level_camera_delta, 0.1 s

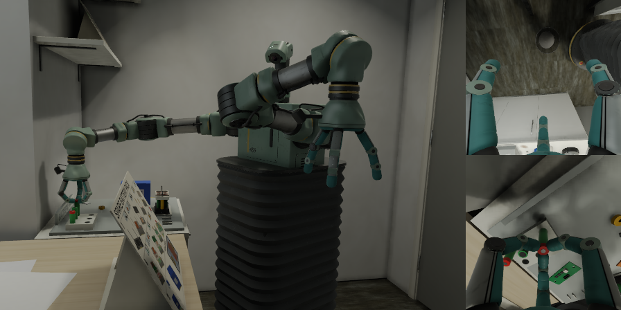R -570 387 1411, 0 100 0, 77 0 63, 13, tips 0 -15 131, 13 7 132, -12 7 132. L 220 136 780, 0 100 0, -60 0 80, 142, tips 0 82 147, 71 -41 147, -71 -41 147. Base. Camera 470, 0 13 99, 100 -3 0

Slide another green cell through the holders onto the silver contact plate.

R507467505500499500487t500509494i487492490m513492490 L500500500500500500500 B500500500
